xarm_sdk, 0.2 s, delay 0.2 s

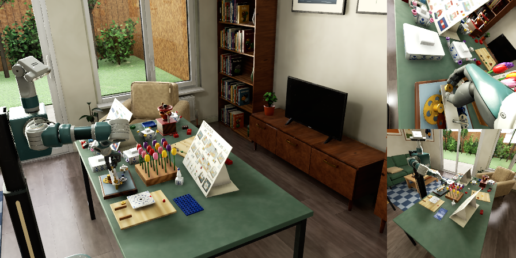R 394 85 843, -2 0 -100, 68 73 -1, 21, tips 14 29 124, 24 66 125, 6 64 125, -10 40 64, -21 39 57. Base. Camera 90 -1713 1787, 39 84 -38, 90 -43 -4
arm.set_servo_cartesian([394.0, 85.4, 842.6, -179.5, -0.7, 137.2])
arm.set_gripper_position(182)
arm.move_thumb(14.4, 29.1, 123.7)
arm.move_index(23.7, 65.6, 125.4)
arm.move_middle(5.9, 63.9, 125.1)
arm.move_ring(-9.8, 39.6, 63.7)
arm.move_little(-21.2, 39.4, 57.3)
base.move(0.0, 0.0, 0.0)

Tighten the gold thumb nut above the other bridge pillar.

arm.set_servo_cartesian([393.3, 86.1, 842.8, -179.5, -1.1, 118.7])
arm.set_gripper_position(4)
arm.move_thumb(15.8, 41.7, 120.5)
arm.move_index(22.7, 58.9, 123.4)
arm.move_middle(5.9, 58.0, 122.7)
arm.move_ring(-9.8, 40.6, 62.6)
arm.move_little(-20.9, 39.6, 56.2)
base.move(-0.1, 0.0, 0.0)
